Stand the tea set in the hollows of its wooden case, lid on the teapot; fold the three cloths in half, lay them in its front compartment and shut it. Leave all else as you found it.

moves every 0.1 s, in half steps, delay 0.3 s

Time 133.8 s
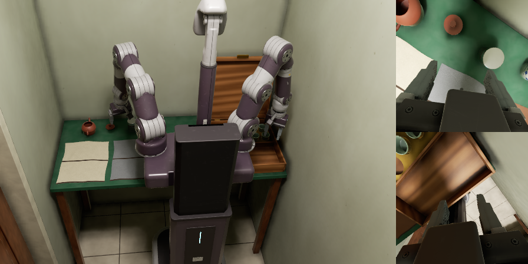C541 R602791580499600500592500462051e582669563 L415813622488596526588499547084e435694582

hold
L500498502
L500498500502500500500
L500498500
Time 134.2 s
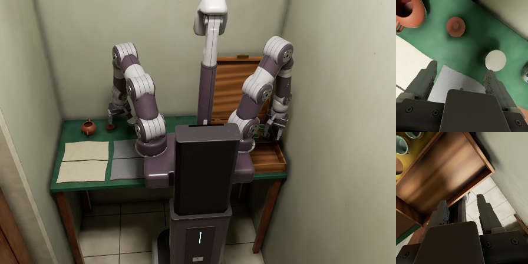C541 R602791580499600500592500462051e582669563 L414813622486595526588499548084e435694582

hold
hold
L500498500e503500496
Le505504491
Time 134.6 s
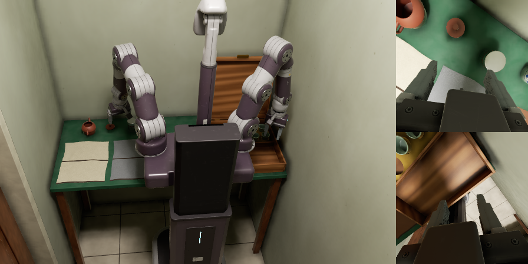C541 R602791580500600500592500462051e582669563 L413813623486595527588499548084e435694581

Le508508487
Le511512479
Re502500500 L476500499500492498500e499518480
Re504500501 L438504497498480498503e476522485
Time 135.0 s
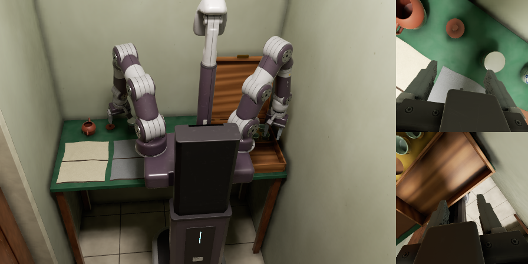C541 R602791580500600500592500462051e582670563 L414812623486595527588499548084e436694581

L402506494496468497500
L372508488492458499500
L345512480490450501500
L337512479490448503500
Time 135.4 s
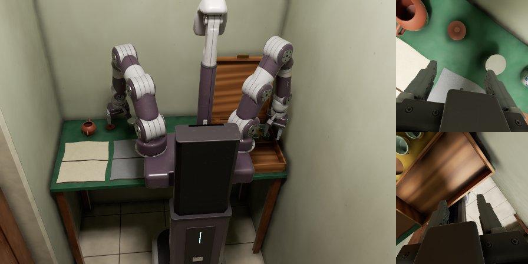C541 R602791580499600500592500462051e582670563 L412813624487595528586497550087e434695580

L378516489495462503500
L425522504500478502500
L453526506500486502500
L477526507
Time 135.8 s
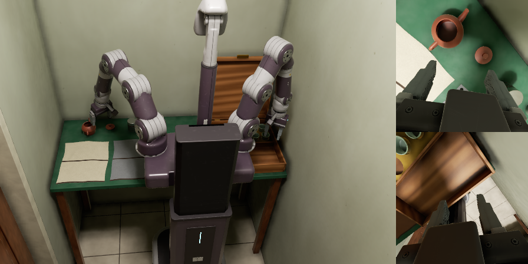C541 R602791580499600500592501462051e582670563 L387815622482597519569499572087e423703579

L489516505
hold
hold
hold
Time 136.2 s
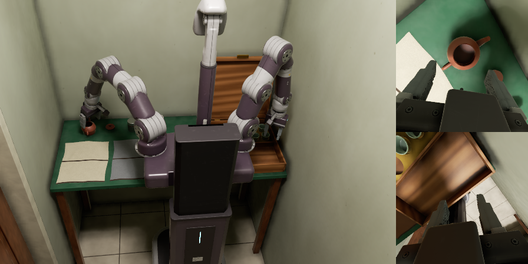C541 R602791580500600500592500462051e582670563 L376821623480597516560500580087e417711581

L502498500
hold
hold
L498500502
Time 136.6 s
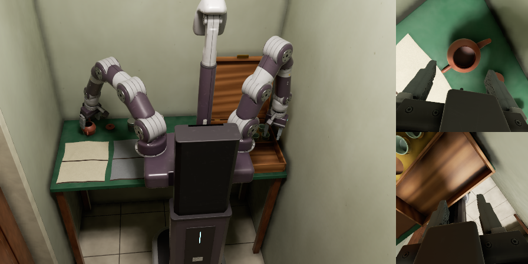C541 R602791580500600500592500462051e582669563 L375821623479597516560500580087e417712581

L493504505
L486512512
L482520516
L484532514500500498500
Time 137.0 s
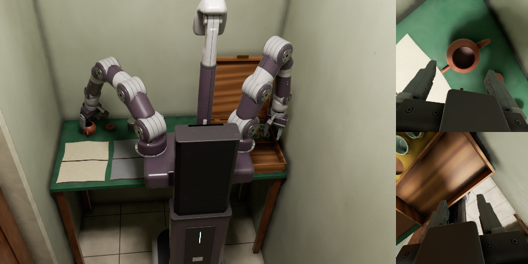C541 R602791580500600500592500462051e582670563 L375822624479597516560500580087e417712582

L489538509
L494540503500500500500
L498534500
L502524498
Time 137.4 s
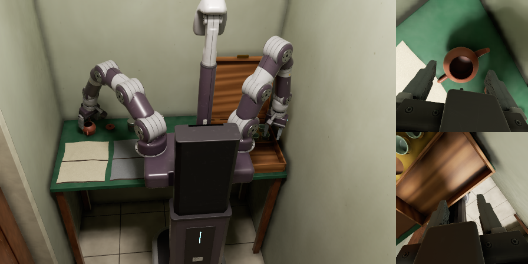C541 R602791580500600500592500462051e582669563 L372826627480597516560500580087e414718584

L502514498
hold
hold
L500496500500500500495
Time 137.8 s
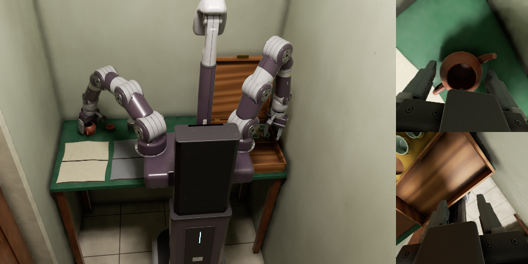C541 R602791580500600500592500462051e582669563 L371834628480597515561500580087e413725585

hold
L500498498500500500495
hold
L500498498500500500495
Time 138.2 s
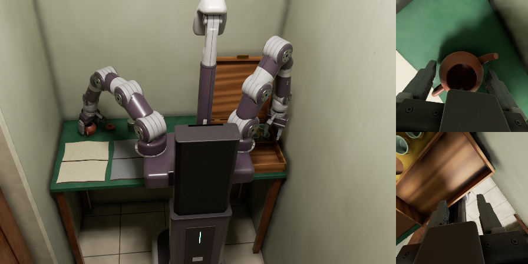C541 R602791580500600500592500462051e582669563 L371835627480597515561500580087e413726585

hold
L502498500500500500495
hold
L500498498
